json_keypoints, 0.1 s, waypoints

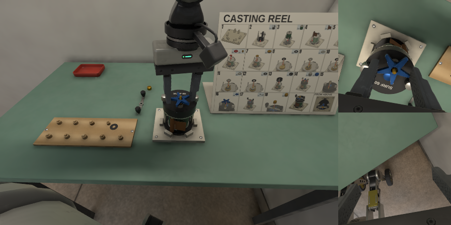R 400 -357 1075, 0 0 -100, 0 -100 0, 110. L 371 103 991, 0 0 -100, -51 86 0, 48. Base. Head 22 45. Camera 115 30 1204, 65 26 -71, 37 -93 0
{"right": {"points": [400.1, -356.8, 1195.2, 400.1, -291.8, 1075.2, 400.1, -421.8, 1075.2]}, "left": {"points": [371.6, 103.0, 1110.5, 354.1, 132.5, 990.6, 388.9, 74.2, 990.4]}, "base": [0.0, 0.0, 0.000], "head": [0.379, 0.790]}

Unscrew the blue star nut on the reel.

{"right": {"points": [400.1, -356.7, 1194.6, 400.1, -291.6, 1074.6, 400.1, -421.6, 1074.6]}, "left": {"points": [370.9, 103.5, 1110.0, 350.0, 122.6, 989.9, 392.6, 83.4, 990.2]}, "base": [-0.2, 0.0, 0.000]}
